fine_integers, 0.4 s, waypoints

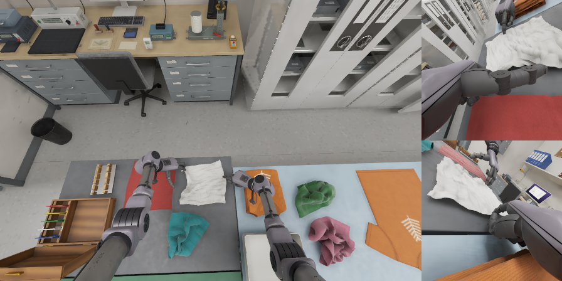R 395 -142 794, 14 21 -97, 54 80 25, 0, tips 33 78 94, 26 110 121, 5 40 64, -11 37 59, -27 36 54. L 456 201 816, -9 -5 -99, -40 92 -1, 75, tips 108 -14 78, 26 -103 125, 5 -106 125, -10 -31 73, -27 -38 59. Base. Camera 220 -2 1777, 41 -1 -91, -3 -100 0
39453,-14166,79367,8937,29073,3735,0,3280,7800,9431,2640,10951,12116,500,4010,6394,-1119,3724,5910,-2682,3607,5422,45620,20050,81572,6228,-29752,404,7496,10773,-1422,7781,2564,-10271,12505,500,-10565,12512,-1029,-3063,7346,-2707,-3769,5922,0,0,0

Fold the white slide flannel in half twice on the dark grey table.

39229,-14281,79065,8946,29134,3529,0,3262,7795,9510,2562,10176,12396,500,4012,6384,-1102,3728,5900,-2667,3572,5438,46404,22297,81517,6260,-29730,352,7381,10778,-1431,7774,2567,-10254,12570,500,-10301,12554,-1011,-3044,7383,-2740,-3782,5903,-8,2,0
